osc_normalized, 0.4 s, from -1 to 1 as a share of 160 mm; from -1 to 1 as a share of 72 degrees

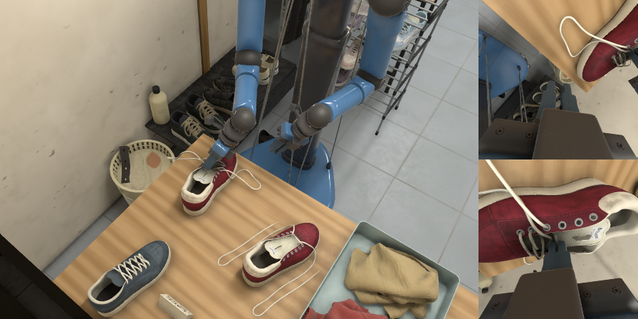R 530 -89 899, 41 -34 -85, 91 18 37, 3. L 356 69 912, 22 -48 -85, 50 -69 52, 12. Base. Camera 1162 424 2039, -50 -31 -81, -55 84 2

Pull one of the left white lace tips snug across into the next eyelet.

[-0.015, -0.008, 0.028, 0.000, 0.000, 0.000, 1.00, 0.000, 0.000, 0.000, 0.000, 0.000, 0.000, 0.74, 0.000, 0.000, 0.000]
